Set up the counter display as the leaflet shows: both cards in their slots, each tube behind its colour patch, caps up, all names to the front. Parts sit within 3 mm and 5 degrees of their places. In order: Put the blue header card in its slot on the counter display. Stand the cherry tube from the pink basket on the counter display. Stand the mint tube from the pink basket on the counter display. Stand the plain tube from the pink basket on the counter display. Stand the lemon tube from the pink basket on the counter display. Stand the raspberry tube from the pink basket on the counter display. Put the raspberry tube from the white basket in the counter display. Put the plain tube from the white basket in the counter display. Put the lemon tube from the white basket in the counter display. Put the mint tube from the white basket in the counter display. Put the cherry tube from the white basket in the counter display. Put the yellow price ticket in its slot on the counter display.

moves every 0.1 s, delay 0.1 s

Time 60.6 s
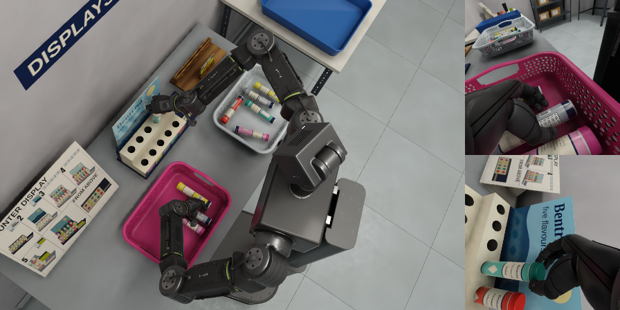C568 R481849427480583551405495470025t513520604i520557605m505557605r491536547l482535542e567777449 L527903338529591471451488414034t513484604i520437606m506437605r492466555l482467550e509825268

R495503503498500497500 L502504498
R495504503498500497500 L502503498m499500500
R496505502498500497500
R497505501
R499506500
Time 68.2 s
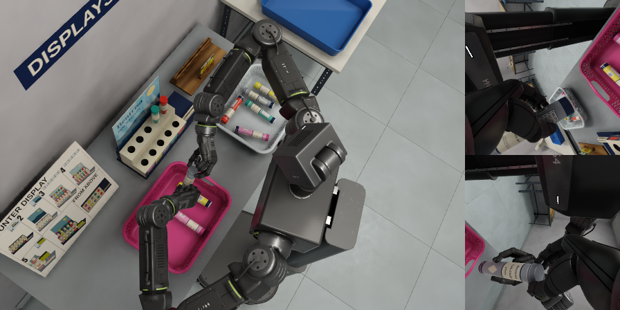C568 R515796349445567450564495423027t512518605i520557606m505558606r491534556l482533550e565765448 L510821342499559580402483511022t514478604i520443605m505443605r492465547l482465543e501797239

Rt503521493i498490497m499490496r500500497
Rt503520494l501500498
Rt503521494i499488497m500488496r500500498l501500498
Rr500500498
Rr500500498l500500498 Lt501481494i498511497m499510496
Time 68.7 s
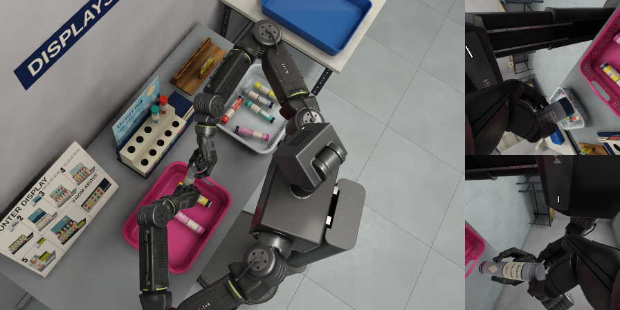C568 R515796349445567450564495423025t512520604i521557605m505557605r492533552l483533546e565765448 L510820342499559580402483511022t514478604i520443605m505443605r492465547l482465543e501797239

Lt500493499i499504499m500504499
Rr500500498l500500498 L501499499t500501500i500499500m500499500
L501498498t500501500i500499500m500499500
L501497497t500501500i500498500m500498500
Rr500501498l500501499 L502494490500499499500t500502500i500498500m500498500
R500501500 L502491484499498499500t500504500i500496500m500496500r500500501l500500501
R495509504503502501500 L503494483496495497500t499503500i500497500r500502503
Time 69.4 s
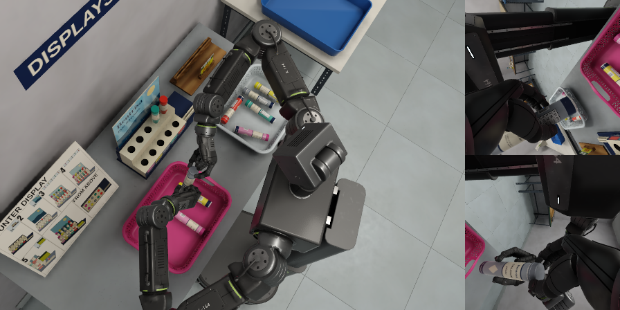C568 R515796349445567450564495423025t513520604i521557606m505557605r492534548l482534544e565765448 L510819340499559580402483511029t514482605i520440605m505440606r492465547l482465543e502796237

R487518507505505502500 L505501487492492495500r500501505l500502504
R475525507507510504500 L506510494489489493500r500501503l500501503
R465527505507516505500 L506517500488487492500t499500500r500500502l501501505
R459525504506521506500e481482489 L506522505487486492500r500500502
R457520504504524505500 L506525507487485491500l501501502
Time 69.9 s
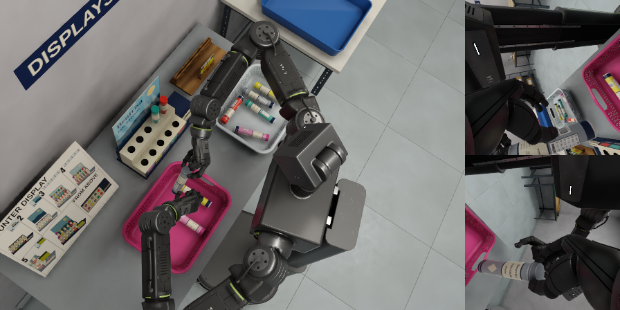C568 R507804351438568461555502417025t513519604i521557606m505557606r492534548l482534543e561764446 L511822337494568573400491500034t513484605i520437605m505437606r492466552l482467548e503795235

R459515506502526505500 L507526509487485491500r500500502l500500501e495506511
R463511508499526504500 L507526510487485491500l500500501
R467509510497526504500 L507527511487486492500r500500502
R470508513496525503500 L507527512486486492500
R472508516495525503500 L507528512486486492500
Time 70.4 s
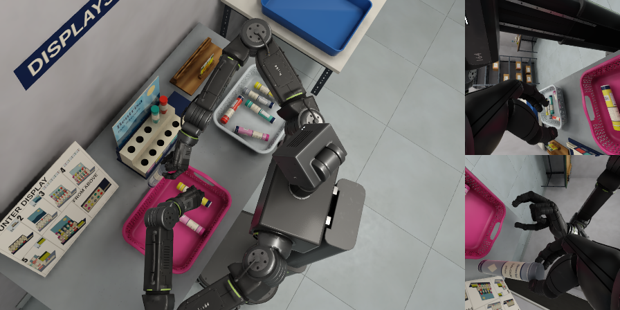C568 R491810354426565485524505403025t513519604i521557606m505557606r492534548l482534543e555758442 L513833340490581558402502481034t513484605i520437605m505437606r492466555l482467550e501798240

R473507520495527502500 L507528513486485491500
R475508523494527502500 L507528513487485491500
R478508525494527502500 L506529513487485492500
R480510526493527502500t501522493r500501499l500501499 L506529513487486492500
R483511528493527502500 L506529513487486492500
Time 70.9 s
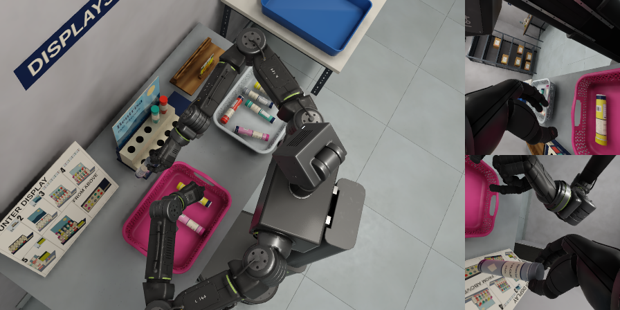C568 R480814362424564506491499400025t513519604i521557606m505557606r492534548l482534543e556774444 L515844344491591540408508462034t513484605i520437605m505437606r492466555l482467550e499803248

R485512530493527501500 L506530513487485492500
R488513532494527501500 L506530513487485492500
R491514533494527500500t501521494r499501500 L506531514487485492500e498511523
R494515534494526500500 L506531514487486492500
R496517535494526500500 L506532513487486492500
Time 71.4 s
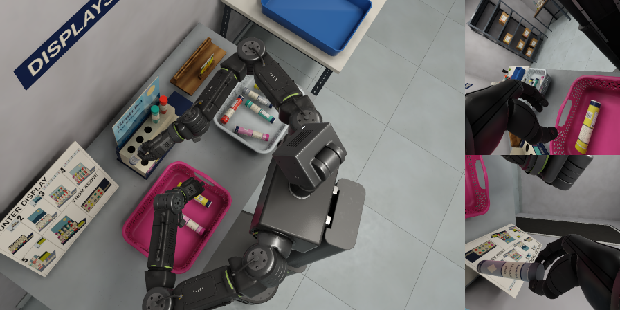C568 R475819375429566526458490410025t512520604i521557605m505557606r491535547l482535543e560786444 L517856349496597522418510443034t513484605i520437605m505437606r492466555l482467550e499808256

R499518536495526501500 L506532513487485492500
R501520537495527501500 L506533513487485492500
R504521538495527501500 L505534513487485492500
R507522539495527500500 L506536513487486491500
R510523540496526500500e512514500 L506537512487486492500
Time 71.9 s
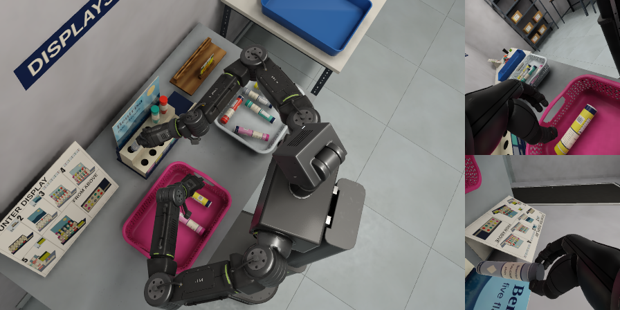C568 R474827389442568544430484431025t512519604i521556605m505557606r491536547l482535543e565794444 L518870354505600505432507427034t513484605i520437605m505437606r492466555l482467550e500814265

R512524540497526500500t503522493e512512500 L506539512488486492500
R514525538497525500500 L506540510489487493500
R514525535498523500500 L506539507492490495500
R512526532498520500500 L506537504494493497500
R507525526499515500500 L505532501
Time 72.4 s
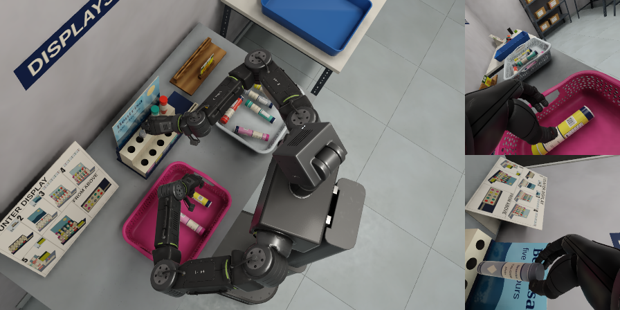C568 R479837405459571557411482458025t512520604i521556606m505557606r491536547l482535543e570799444 L521885358516598492445502416034t513484605i520437605m505437606r492466555l482467550e504820274

R502523520500510500500i497488496 L505527499498498499500
R500516512500506500500 L503518498
R500510506
hold
hold
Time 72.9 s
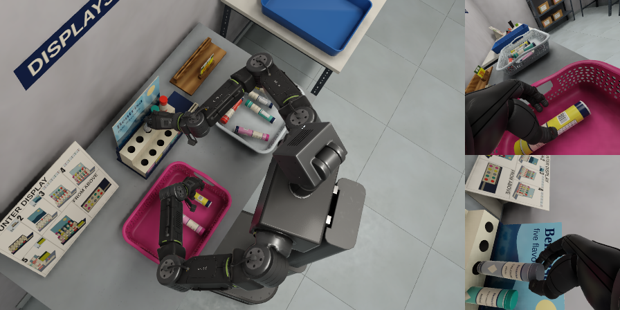C568 R480844412466572560407481469025t512519604i519557605m505557606r491536547l482535543e571801443 L522893358518598489448500415034t513484605i520437605m505437606r492466555l482467550e507823276

R501499499
hold
hold
hold
R501498498
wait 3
R500499498 L501500499
R500500498502499500500 L501502499
R500502498502498499500 L502504499
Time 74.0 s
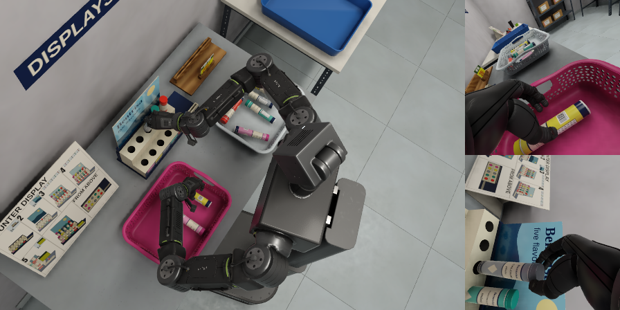C568 R480844412466572561407482469025t512519604i519557605m505557606r491536547l482535543e571801443 L522894358517598489448500415034t513484605i520437605m505437606r492466555l482467550e507823276

R500504498502498499500 L502506498
R501505499 L502507498500499500500
R501503498500499499500 L502507498
R502501498499499498500 L502507498
R502499498498499497500 L502506498
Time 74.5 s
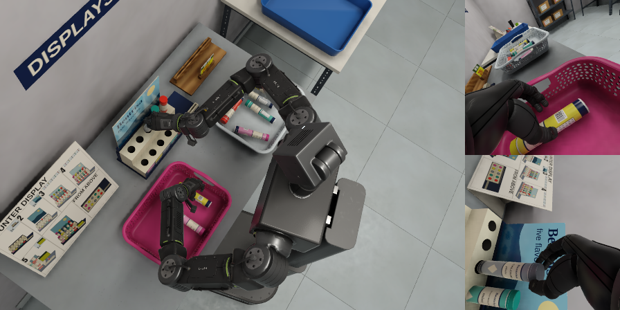C568 R480846412465571561407483467025t512519604i519557605m505557606r491536547l482535543e571802443 L522896358517598489448500414034t513484605i520437605m505437606r492466555l482467550e508825276

R501498499497500496500 L502506498
R498498500497500495500 L502506498
R496499502497500494500 L502505499
R494499503497500494500t501521494 L502504499
R494499504496500495500 L502503499
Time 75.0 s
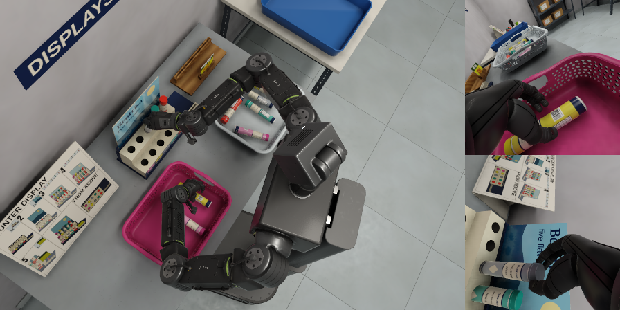C568 R479846412470575558406488467025t513519604i519557605m505557606r491536547l482535543e569800443 L523899358517598489448500414034t513484605i520437605m505437606r492466555l482467550e509826277

R494499504496500495500 L502503499
R494500503497500496500 L502503498
R494500503497500496500 L502504498
R494500503497500496500 L501504498
R494500503497500496500 L501504499
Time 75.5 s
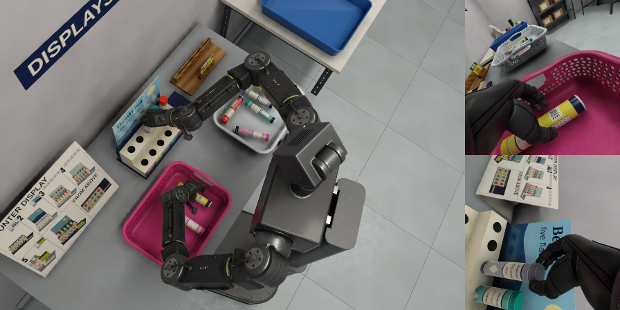C568 R477847414475580555406492468025t512519604i519556605m505556606r491536547l482535543e568799443 L523900357517598489448500414034t513484605i520437605m505437606r492466555l482467550e510826277

R494501503498500496500e492494500 L501503499
R494501503498500496500 L502504499
R494502504498500496500 L502504498
R495502503497500496500 L502505498
R495502503497500497500 L502505498
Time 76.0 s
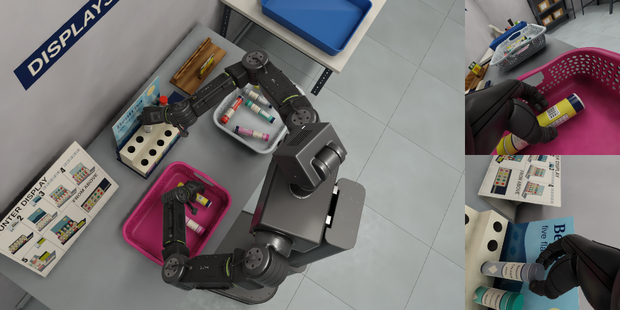C568 R474848415479583552405497468025t512519604i519556605m505556606r491536547l482535543e565797443 L524902357517598490448500414034t513484605i520437605m505437606r492466555l482467550e510827277

R495502502497500497500 L502505498
R495503503498500497500 L502504498
R496504502498500497500 L501503499
R496505502498500497500i499489497
R498506501
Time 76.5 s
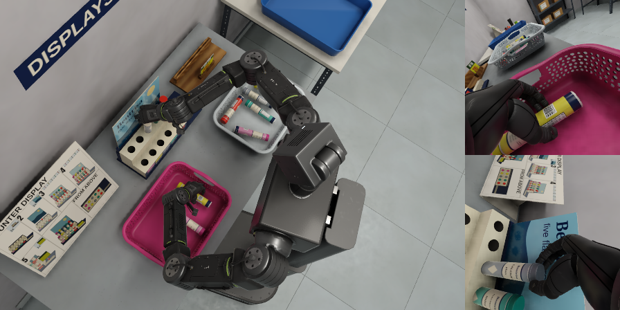C568 R472849417483585549405500468025t512519604i519556605m505556606r491536547l482535543e563796442 L524904357517598489448500414034t513484605i520437605m505437606r492466555l482467550e511828278

R499506500
R500507499
R501507499
R501507499
R501507499
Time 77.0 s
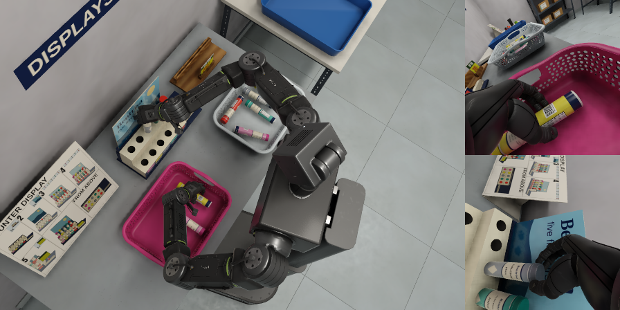C568 R471852417484586548405501468025t512519604i520556605m505557606r491536547l482535543e563797442 L524904357517598490448500414034t513484605i520437605m505437606r492466555l482467550e511828278

R501507499
R501507499
R501507498t503522493
R501507498
R501507498
